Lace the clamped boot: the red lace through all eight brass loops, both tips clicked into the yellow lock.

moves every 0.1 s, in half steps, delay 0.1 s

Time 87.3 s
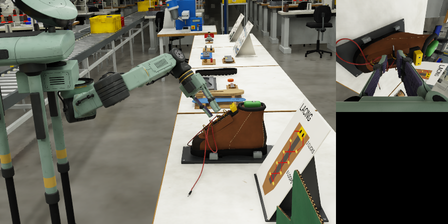C517 R540622643556574462570434474024e453584589

R518510545454520492500
R517510529456520490500
R512510512466516493500
R508508498476510495500
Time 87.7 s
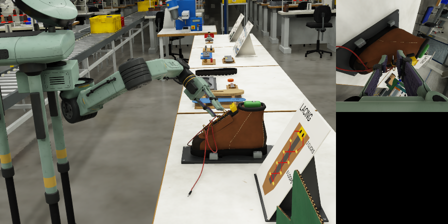C517 R543624652552553434562423487024e471576610

R504504494486506497500
R502502496
R500500498498500500500
R500500500
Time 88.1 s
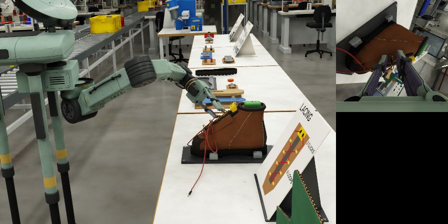C517 R544625651550547427560421491024e476575616

hold
hold
hold
R504504494500500500489
R508508488
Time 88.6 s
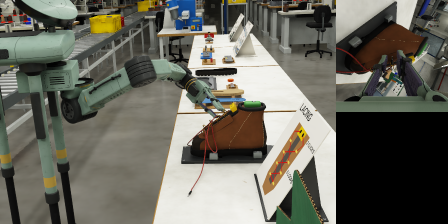C517 R544625651551546427560421492024e476575616

R509510486
R509510486
R508508488
R506506490
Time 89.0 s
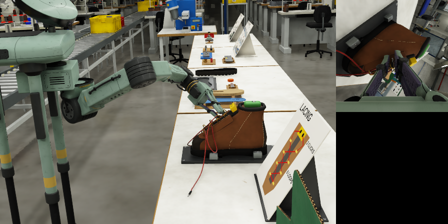C517 R546627648551546427560421492013e475576615

R504502492
hold
hold
R500502500500500500487
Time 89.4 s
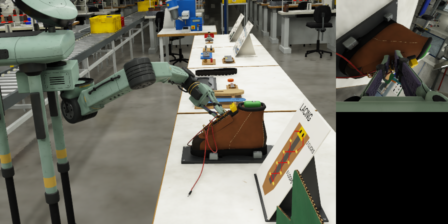C517 R547627647551546427560421492013e475577614

hold
hold
hold
hold
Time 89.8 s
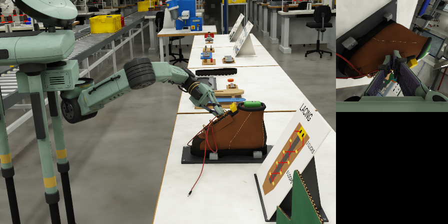C517 R547627647551546427560420492004e475577614

hold
hold
hold
hold
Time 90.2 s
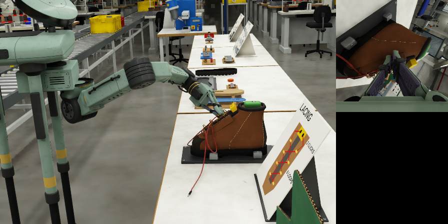C517 R547627646551545427560420493003e475576614

hold
R500502508
R501502516504502502500
R503498532506500506500
R504498550510498512500
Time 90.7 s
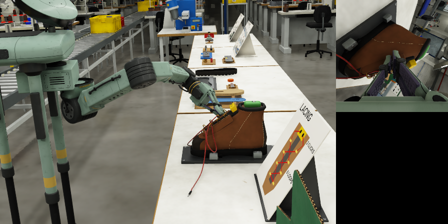C517 R548627648551547427561421491003e476577615

R509508574519492523500
R510522592529488535500
R512534607536484545500e543542536
R512542619540482550500e548554544
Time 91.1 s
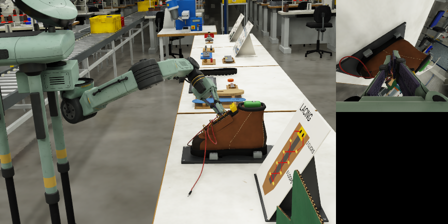C517 R549630665543566439576437485002e481579621

R511548621540482550500
R512550615536484545500
R510552604531486537500e534528563
R510556598525488529500e528526563
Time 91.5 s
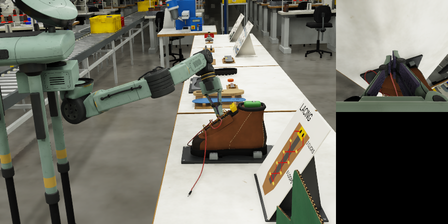C517 R551640689520591464595473483002e491590633

R510554596523490523500e528536565
R508556592521492523500
R507552576517492521500
R506544554515494517500
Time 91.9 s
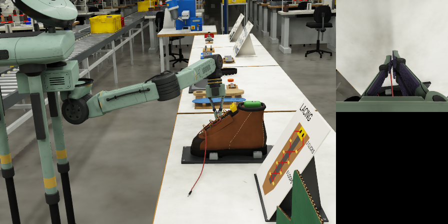C517 R552651709503598479599494487002e497597647

R501532516510496508500
R497522484
R497514474
R497510480500500500510
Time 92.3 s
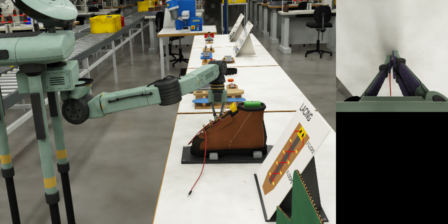C517 R552658711498599484599500489002e498603650

R498506490
R500502496
hold
hold
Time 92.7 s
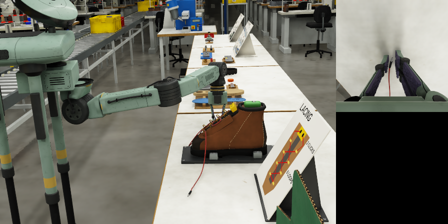C517 R552659709498599484599500489016e498604648

hold
hold
hold
hold
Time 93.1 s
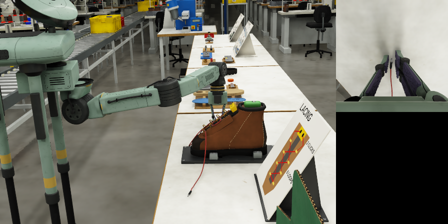C517 R552659709498599484599500489016e498604648

hold
R498492494500502500500
R495482486500506500518
R487458469500516498500e487464469
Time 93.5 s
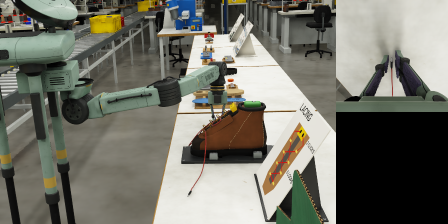C517 R552658709498599484599500488016e498603647

R478436455502526496500e478440453
R468416441502540494500
R461412430502550492500
R455414420502560492500
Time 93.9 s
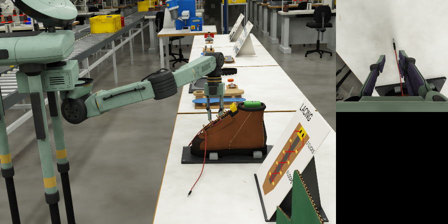C517 R546641696499599486592495462034e491590634

R451424414502566492500
R450434406502570494500e441462418
R446440398502576494500e433470413
R448450394502578492500e427472417
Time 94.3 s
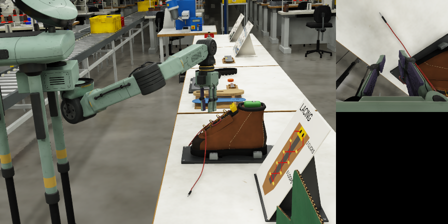C517 R537628680499599488568492427034e483583620

R448456390502582492500e417468421
R450466388502584494500e413472427
R452472382502588494500
R458482382502588494500
